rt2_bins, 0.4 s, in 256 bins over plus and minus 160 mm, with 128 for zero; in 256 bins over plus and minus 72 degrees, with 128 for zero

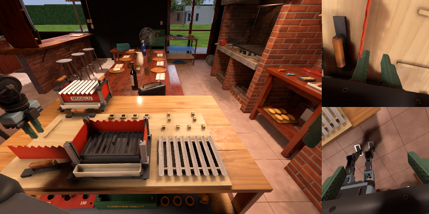R 350 -253 334, 0 0 -100, 0 -100 0, 110. L 327 611 138, 0 0 -100, 96 30 0, 22. Base. Head 17 34. Camera 105 26 525, 79 24 -56, 29 -96 0

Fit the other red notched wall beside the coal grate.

0 128 128 128 128 128 128 0 110 116 111 128 128 128 204 128 128 128 128 128
